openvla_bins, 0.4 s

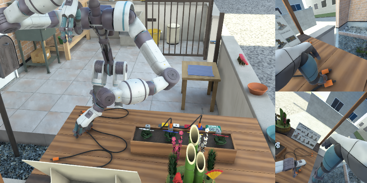R -304 -274 1215, 1 87 49, -19 48 -85, 119, tips 21 -14 152, 30 130 154, 6 130 155. L -309 227 1433, -24 74 63, 59 -40 69, 45, tips 20 -13 152, 21 -103 153, 8 -54 93. Camera 926, -2 -87 -50

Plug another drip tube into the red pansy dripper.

128 128 128 128 128 128 255 128 128 128 128 128 128 128 128 128 139 121 142 128 128 128 97 128 128 128 128 128 128 128 128 128
